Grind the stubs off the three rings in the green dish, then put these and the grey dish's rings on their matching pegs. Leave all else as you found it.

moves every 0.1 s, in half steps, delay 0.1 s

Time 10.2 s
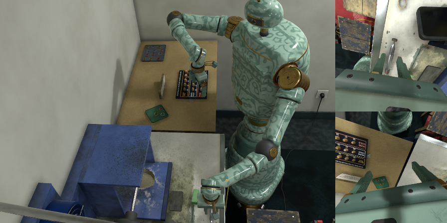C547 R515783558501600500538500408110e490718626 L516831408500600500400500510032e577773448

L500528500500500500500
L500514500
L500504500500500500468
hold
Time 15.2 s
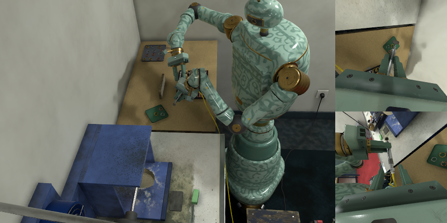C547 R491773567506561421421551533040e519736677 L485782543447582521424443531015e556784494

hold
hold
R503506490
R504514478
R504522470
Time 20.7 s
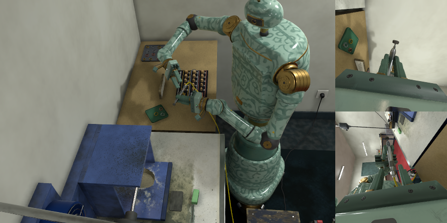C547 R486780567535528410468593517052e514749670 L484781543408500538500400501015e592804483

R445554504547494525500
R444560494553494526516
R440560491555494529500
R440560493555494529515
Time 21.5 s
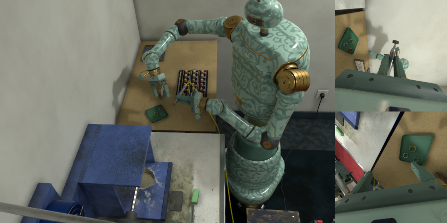C547 R461805567517591462435539565107e494742643 L484781543408500538500400501015e592804484

R457552499550494523500
R467542500539494518500
R477532500529494514500
R487520501518496509500
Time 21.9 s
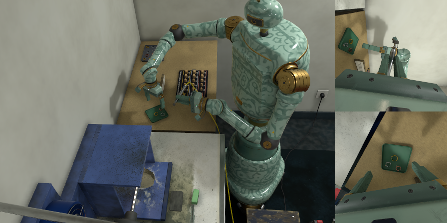C547 R452816567503600494428506569110e490741627 L484781543408500538500400501015e592804484

hold
hold
hold
hold
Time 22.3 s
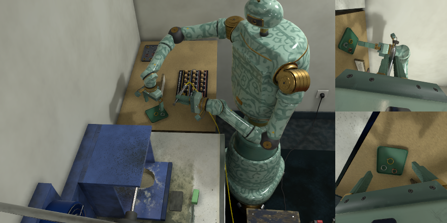C547 R451818567500600500427500568110e489741625 L484781543408500539500400501015e592804483

hold
hold
hold
hold
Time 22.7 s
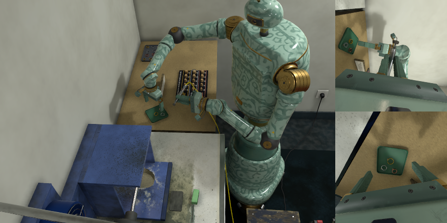C547 R451818567500600500427500568110e489741625 L484781543408500538500400501015e592804483

hold
hold
hold
R506500500500512500485
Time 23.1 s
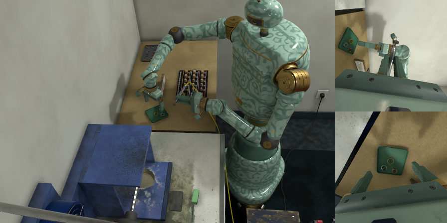C547 R451818567500600500427500568110e489741625 L484781543408500538500400501015e592804483

R511500497500524500460
R516500496500538500461
R519502497500550500469
R522506495500558500500
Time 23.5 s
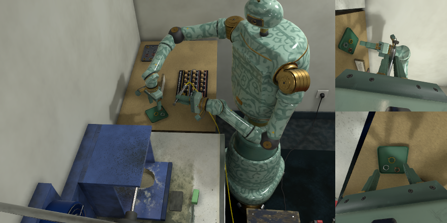C547 R454818566500600500444500583053e490742627 L484781543408500538500400501015e592804483

R522508495500564500485
R520510495500564500500
R517514496499564502500
R515518498499560502500
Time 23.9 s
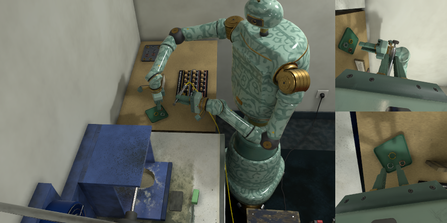C547 R458820565500600500489500599028e490745628 L484781543408500538500400501015e592804483

R511518499500552500500
R507514498500542500500
R506508500500528500500
R504504499500514500500
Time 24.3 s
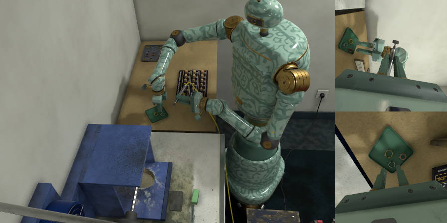C547 R460824565500600500523500597028e491748628 L484781543408500538500400501015e592804483

hold
hold
R500498500
hold
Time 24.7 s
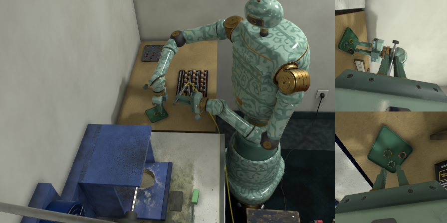C547 R461824565500600500529500596028e491749628 L484781543408500538500400501015e592804483

hold
hold
hold
R501512502500504500500
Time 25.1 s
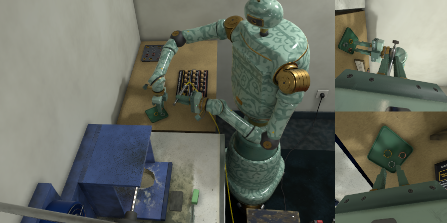C547 R460824565500600500529500596028e491749628 L484781543408500538500400501015e592804483

R501526502500506500500
R501530502500506500500
R500530500500506500500
R500526500
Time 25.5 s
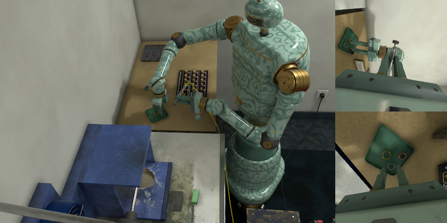C547 R461829565500600500532500595028e492751627 L484781543408500538500400501015e592804483

R502522501
R502520501
R502518501
R500510500
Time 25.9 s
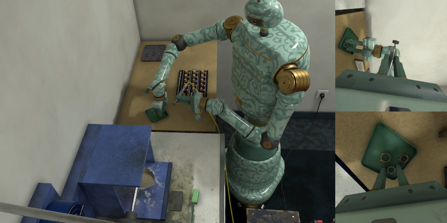C547 R461835565500600500534500594028e493755626 L484781543408500538500400501015e592804483

hold
hold
hold
hold
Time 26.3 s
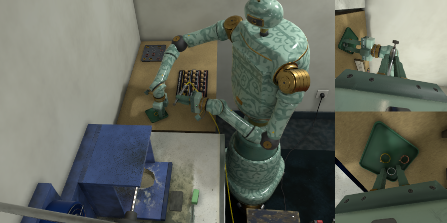C547 R461836565500600500534500594028e493755625 L484781543408500538500400501015e592804483

hold
hold
hold
hold
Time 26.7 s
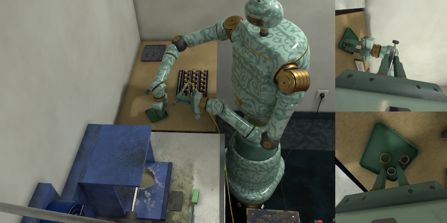C547 R461836565500600500534500594028e493755626 L484781543408500538500400501015e592804483

hold
hold
hold
hold
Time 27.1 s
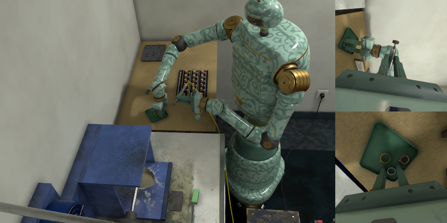C547 R461836565500600500534500594028e493755626 L484781543408500538500400501015e592804483

hold
hold
hold
hold
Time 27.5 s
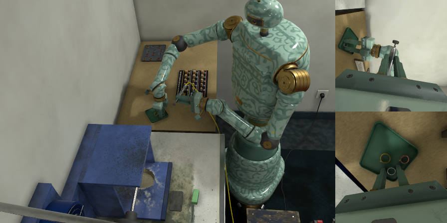C547 R461836565500600500534500594028e493755626 L484781543408500538500400501015e592804483

hold
hold
hold
hold
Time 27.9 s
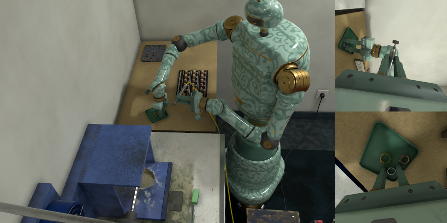C547 R461836565500600500534500594028e493755626 L484781543408500538500400501015e592804483

hold
hold
hold
hold
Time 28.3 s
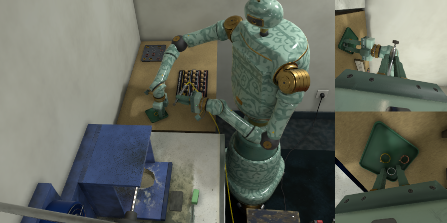C547 R461836565500600500534500594028e493755626 L484781543408500538500400501015e592804483

hold
hold
R500500500500500500472 L502498501
L512498501
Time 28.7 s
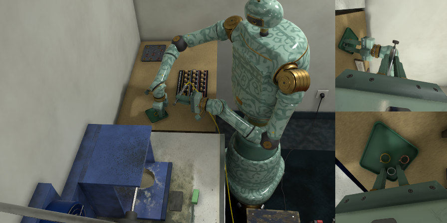C547 R461836565500600500534500594028e493755626 L484781543408500538500400501015e592804483

R502496501 L524498504
R502482499500498500500 L533498507
R502462492500494500500 L539498508
R507442475500476500500 L535498507
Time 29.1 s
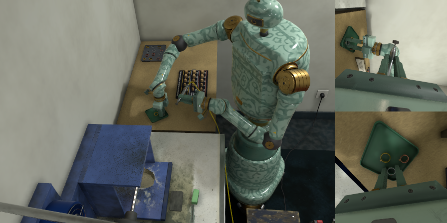C547 R461833565500600500533500595022e492753626 L490781544408500538500400501015e598805484

R515430456500456500500 L528498505
R519422443500444500500 L514500502502498501500e519506513
R518416437500438500500 Le512504511
R518414437500436500500
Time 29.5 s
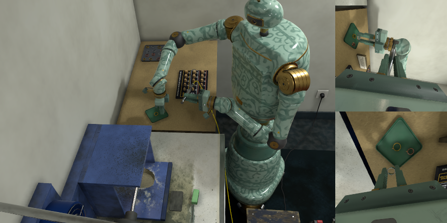C547 R463820556500600500505500600022e490746622 L495781545407500538500400500015e601806485

R518416437500438500500
R520416437502438499500 L502498501
R520418439502438499500
R518416437500436500500
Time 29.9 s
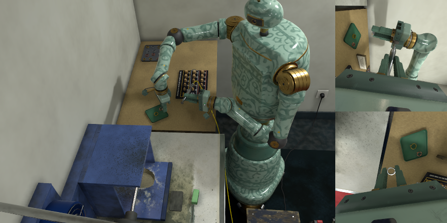C547 R468799541500600501452500588022e488731608 L495781545407500538500400500015e602806486

R522420438498438499500
R536430439500436500500
R551446445500436500500
R566468459500440500500
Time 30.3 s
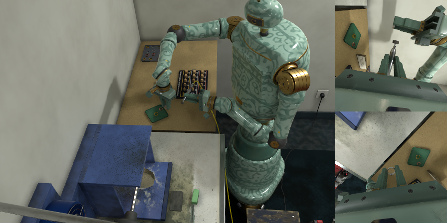C547 R475782527500600500416500554022e491720597 L495781545407500538500400500015e602806486

R573490480501450498500
R554498506501470498500
R531500523
R513500520498498499500
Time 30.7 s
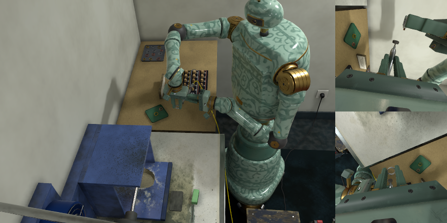C547 R488780525500600500404500526022e491718598 L495781545407500538500400500015e602806486

hold
hold
hold
hold
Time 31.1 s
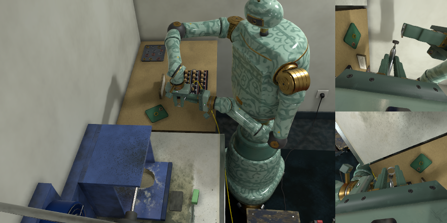C547 R489780527500600500403500526022e490718600 L495781545407500538500400500015e602806486

hold
hold
hold
hold
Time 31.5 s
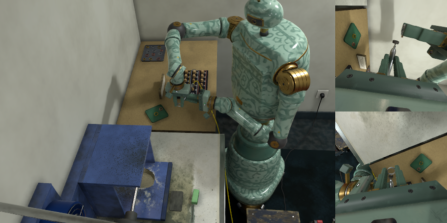C547 R489780527500600500403500526022e490719600 L495781545407500538500400500015e602806486

hold
R505504503
R509508506
R511508507
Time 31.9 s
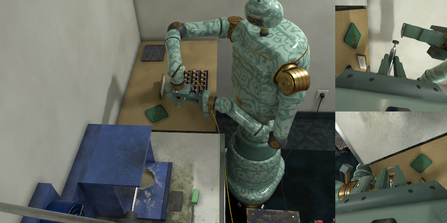C547 R489780527500600500403500526022e490719600 L495781545407500538500400500015e602806486

R509506506
R507504506
R505502505
hold
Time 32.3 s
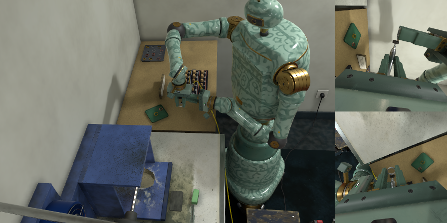C547 R491782528500600500403500526022e490720601 L495781545407500538500400500015e602806486

R501498502
hold
hold
hold
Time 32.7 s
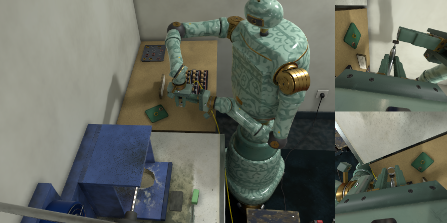C547 R491782528500600499403500526022e490720602 L495781545407500538500400500015e602806486

hold
hold
hold
hold
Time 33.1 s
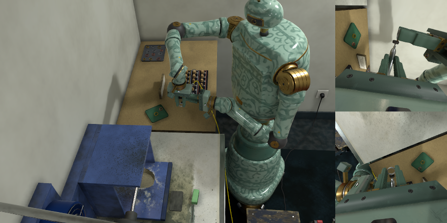C547 R491782528500600499403500526022e490720602 L495781545407500538500400500015e602806486

hold
hold
hold
hold
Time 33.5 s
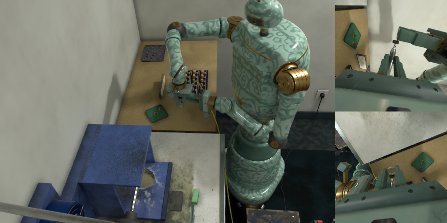C547 R491782528500600499403500526022e490720602 L495781545407500538500400500015e602806486

hold
hold
hold
hold
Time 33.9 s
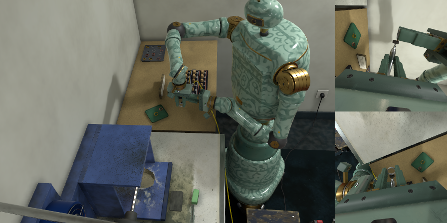C547 R491782528500600499403500526022e490720602 L495781545407500538500400500015e602806486

hold
hold
hold
hold
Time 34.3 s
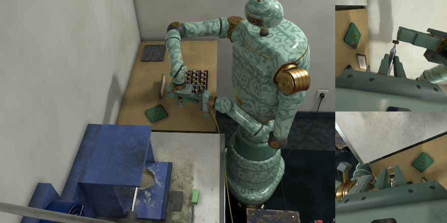C547 R491782528500600499403500526022e490720602 L495781545407500538500400500015e602806486

hold
hold
hold
hold
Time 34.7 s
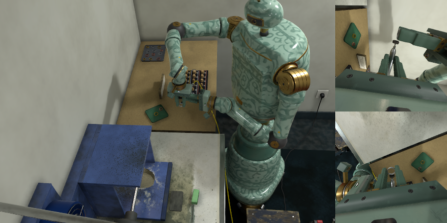C547 R491782529500600500403500526022e490720602 L495781545407500538500400500015e602806486

hold
hold
hold
hold
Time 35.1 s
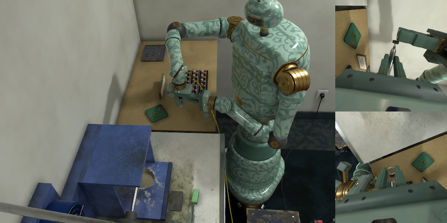C547 R491782529500600500403500526022e490720602 L495781545407500538500400500015e602806486

hold
hold
hold
hold
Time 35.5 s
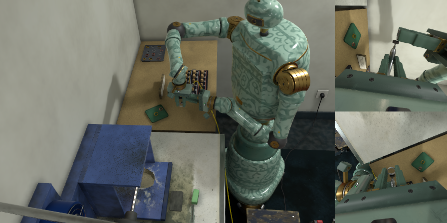C547 R491782529500600500403500526022e490720602 L495781545407500538500400500015e602806486

hold
hold
hold
hold
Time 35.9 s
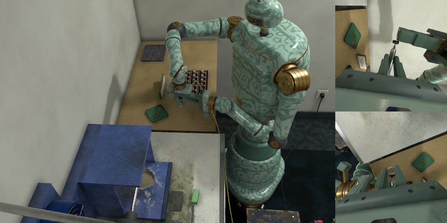C547 R491782529500600500403500526022e490720602 L495781545407500538500400500015e602806486

hold
hold
hold
hold
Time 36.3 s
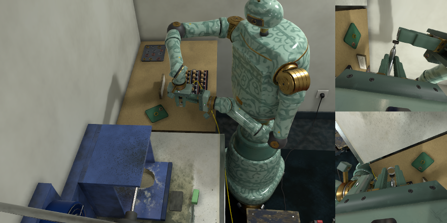C547 R491782529500600500403500526022e490720602 L495781545407500538500400500015e602806486

hold
hold
hold
hold
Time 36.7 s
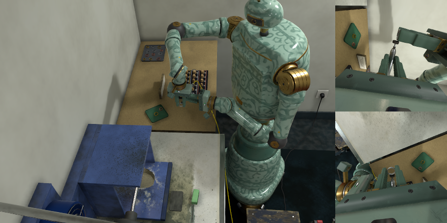C547 R491782529500600500403500526022e490720602 L495781545407500538500400500015e602806486

R491500485
R477500476500498500500
R454498486502492501500
R431498505500484500500
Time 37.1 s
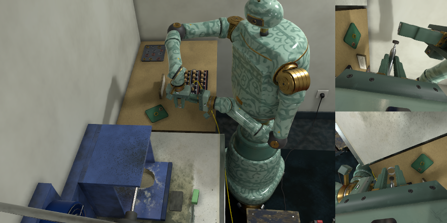C547 R487782525500600500403500525022e491719598 L495781545407500538500400500015e602806486

R416500522500480500500
R409502534499478502500
R410506543499476502500
R417514551500474500500
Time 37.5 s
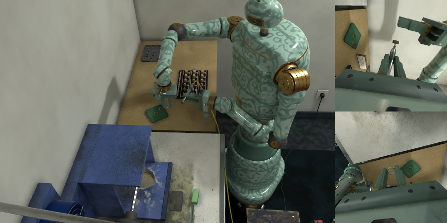C547 R468782530500600500400500509022e490720600 L495781545407500538500400500015e602806486

R429530558500472500500
R444544566499472502500
R464556569499474502500
R478564571500476500500
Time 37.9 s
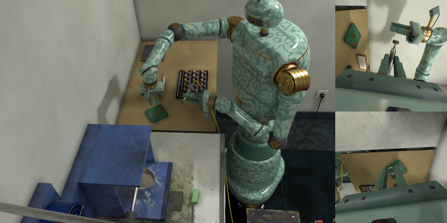C547 R455789541500600500400500491022e489723605 L495781545407500538500400500015e602806486

R488568571502476501500
R492572570502476501500
R491572568500476500500
R489572565500478500500
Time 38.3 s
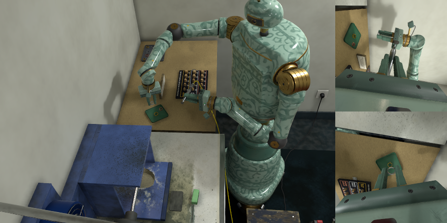C547 R450804557500600500404500472022e488730617 L495781545407500538500400500015e602806486

R485570556500480500500
R482564545500480500500
R484548531500486500500
R487532519500490500500
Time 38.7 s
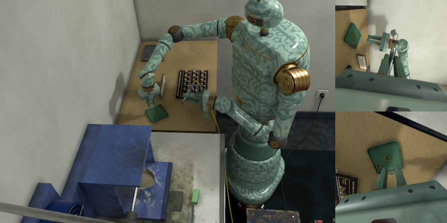C547 R447820569500600500410500457022e489738623 L495781545407500538500400500015e602806486

R494516509
hold
hold
hold
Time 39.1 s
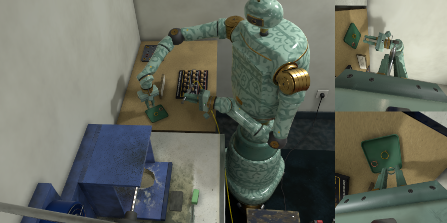C547 R445825572500600500412500453022e489741623 L495781545407500538500400500015e602806486

hold
hold
hold
hold
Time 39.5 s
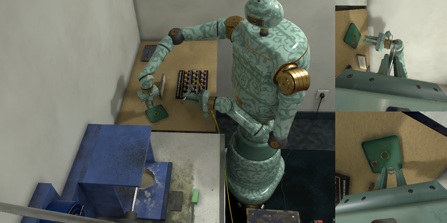C547 R445825572500600500412500453022e489741623 L495781545407500538500400500015e602806486

hold
hold
hold
hold
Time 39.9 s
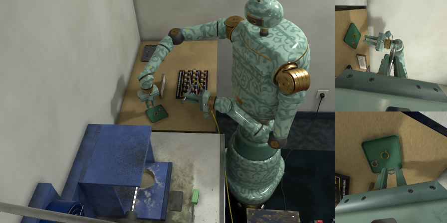C547 R445825572500600500412500453022e489741623 L495781545407500538500400500015e602806486

hold
hold
hold
R502514499
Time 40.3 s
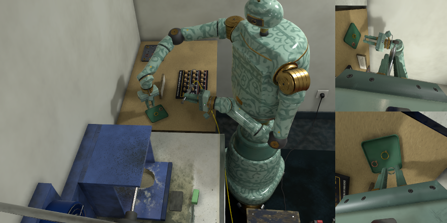C547 R445825572500600500412500453022e489741623 L495781545407500538500400500015e602806486

R501528496
R501536498
R501534498
R500530500
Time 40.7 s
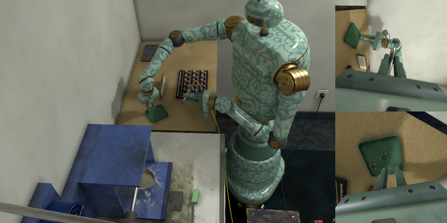C547 R445830571501600500412501453022e489744621 L495781545407500538500400500015e602806486

R502524501
R502512501
R502504501500500500510
R500500500500500500507
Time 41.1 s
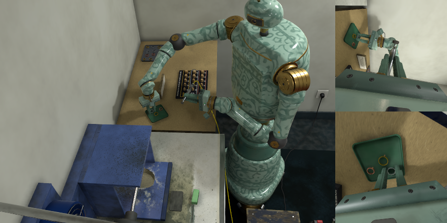C547 R445835571500600500412500453022e490748619 L495781545407500538500400500015e602806486

hold
hold
R502496501
R502484501
